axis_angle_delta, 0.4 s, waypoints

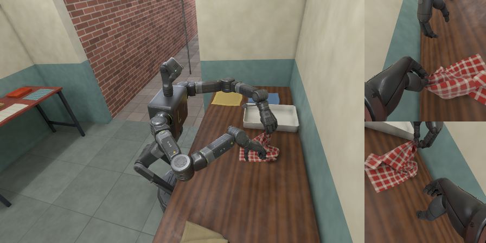R 554 -197 150, 5 -7 -100, 83 55 1, 59, tips 15 10 124, 21 84 126, 4 84 125, -12 85 122, -27 86 109. L 622 4 178, 17 6 -98, -36 93 0, 0, tips 11 -44 122, 17 -57 125, 4 -56 126, -13 -50 122, -28 -52 109. Base. Camera 525 -1006 986, -33 75 -58, 94 31 -13

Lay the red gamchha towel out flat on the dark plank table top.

right position: -2.6 -0.8 -2.8; rotation: 0.00 0.00 -1.00 13.5; thumb: 0.0 0.0 0.0; index: 0.0 -0.1 0.0; middle: 0.0 -0.1 0.0; ring: 0.0 0.0 0.0; little: 0.0 0.0 0.0
left position: 5.9 -0.1 -7.0; rotation: 0.08 -0.63 0.77 12.8; thumb: 0.7 -2.6 -1.4; index: 0.2 2.0 -0.8; middle: 0.0 1.0 -0.5; ring: 0.0 -0.1 0.0; little: 0.0 0.0 0.0
base: 0.0 0.0 0.0
